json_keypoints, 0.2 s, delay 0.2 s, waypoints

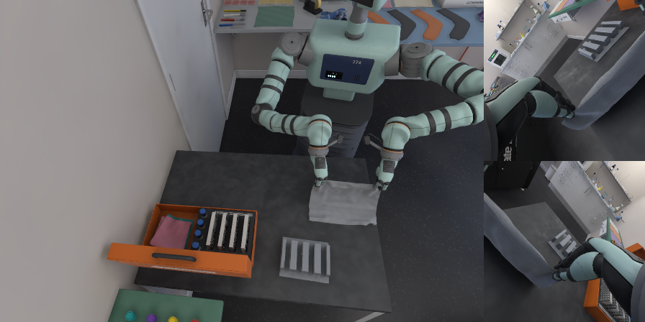R 558 -6 149, 1 0 -100, 96 28 1, 0, tips 13 33 106, 18 43 106, 3 42 106. L 519 185 149, 0 0 -100, -99 -12 0, 0, tips 11 -35 106, 19 -42 105, 2 -41 107. Base. Camera 1118 -35 1010, -54 -25 -80, -32 94 -8
{"right": {"points": [557.1, -6.7, 268.7, 548.5, -9.1, 148.6, 567.8, -3.6, 148.8], "thumb": [13.2, 32.9, 106.0], "index": [18.4, 43.4, 105.9], "middle": [2.8, 42.2, 106.2]}, "left": {"points": [518.9, 185.4, 268.8, 509.3, 184.0, 148.7, 529.1, 186.3, 148.8], "thumb": [11.3, -35.4, 105.5], "index": [18.9, -41.6, 105.4], "middle": [2.2, -40.6, 106.8]}, "base": [0.0, 0.0, 0.000]}

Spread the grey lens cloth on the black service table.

{"right": {"points": [504.2, -18.2, 205.8, 494.9, -21.0, 85.8, 514.1, -15.5, 85.8], "thumb": [15.6, 58.8, 95.0], "index": [16.2, 27.7, 99.3], "middle": [4.0, 33.9, 101.8]}, "left": {"points": [465.9, 173.8, 206.1, 455.5, 172.7, 86.1, 476.3, 174.9, 86.1], "thumb": [15.6, -62.0, 94.7], "index": [16.0, -27.1, 98.1], "middle": [4.4, -30.3, 101.0]}}
